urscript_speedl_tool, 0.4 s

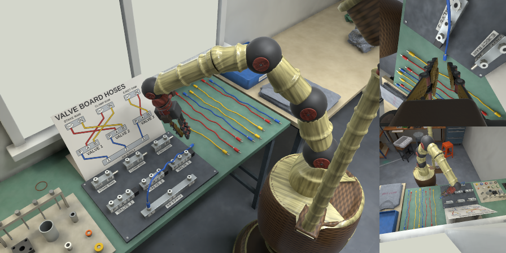R -33 939 946, 39 92 9, -90 35 25, 22. Base. Camera 1049, 0 69 72, 100 1 0

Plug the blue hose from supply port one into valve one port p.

speedl(in_tool([-0.002, -0.017, 0.077, -0.39, -0.09, 0.45]), a=5)
rq_move(213)
set_base([0.000, 0.000, 0.000])
